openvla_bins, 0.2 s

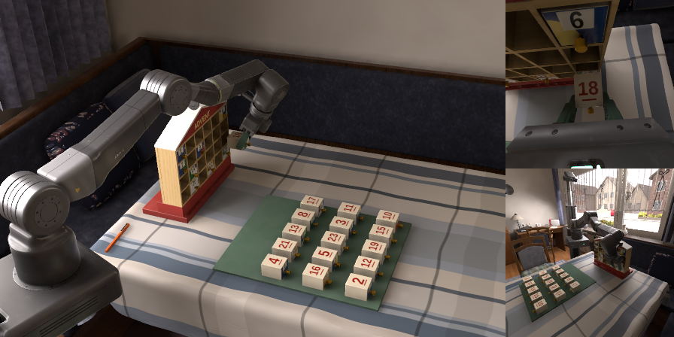R -28 -84 2083, -39 67 63, 40 -49 77, 45. Base. Camera 1134, -5 -85 -52

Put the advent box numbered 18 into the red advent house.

123 128 130 128 128 128 95 128 128 128
